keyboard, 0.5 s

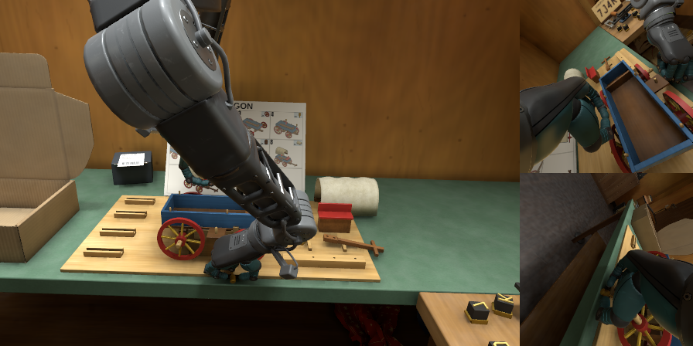R -39 480 626, 2 90 43, -100 0 5, 10, tips 18 29 107, 18 65 108, 7 43 74, -10 41 66. L -122 352 792, 0 100 8, -100 0 1, 0, tips 17 -40 106, 20 -51 107, 7 -44 68, -10 -42 60. Base. Camera 1308, 1 37 93, 100 -3 0

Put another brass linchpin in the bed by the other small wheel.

R> a2 f8 w4 x4 thumb 0 5 0 index -1 -5 0
